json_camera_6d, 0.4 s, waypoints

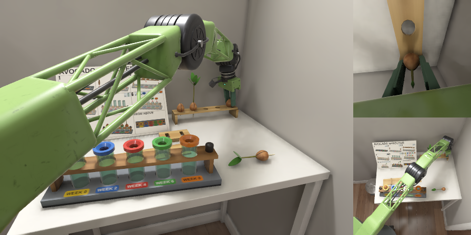R 265 -65 998, 20 86 47, -41 -36 84, 34. Base. Camera 402, -1 -92 -40
{"arm": {"position": [0.265, -0.065, 0.998], "rotation": [-0.891, 0.357, -0.280, -0.409, -0.363, 0.837], "gripper": 0.034}, "base": [0.000, 0.000, 0.000]}

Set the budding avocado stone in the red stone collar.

{"arm": {"position": [0.254, -0.132, 0.955], "rotation": [-0.891, 0.359, -0.280, -0.409, -0.364, 0.837], "gripper": 0.023}, "base": [0.000, 0.000, 0.000]}
